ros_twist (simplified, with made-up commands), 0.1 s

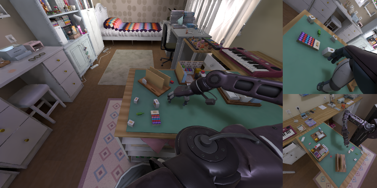R 243 -391 83, 4 -5 -100, 85 53 0, 59, tips 13 3 104, 20 75 106, 5 75 105, -8 34 56, -17 33 50. Base. Head -38 46. Camera 112 -53 472, 55 -43 -72, -62 -79 0

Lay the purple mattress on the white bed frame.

twist: {linear: {x: 0.053, y: 0.212, z: -0.001}, angular: {x: 0.13, y: 0.13, z: 0.64}}
gripper: {position: 0.059}
thumb: {thumb_x: 0.000, thumb_y: 0.000, thumb_z: 0.000}
index: {index_x: 0.000, index_y: 0.000, index_z: 0.000}
middle: {middle_x: 0.000, middle_y: 0.000, middle_z: 0.000}
ring: {ring_x: 0.000, ring_y: 0.000, ring_z: 0.000}
little: {little_x: 0.000, little_y: 0.000, little_z: 0.000}
cmd_vel: {linear: {x: 0.000, y: 0.000}, angular: {z: 0.00}}
head: {pan: 0.00, tilt: 0.00}
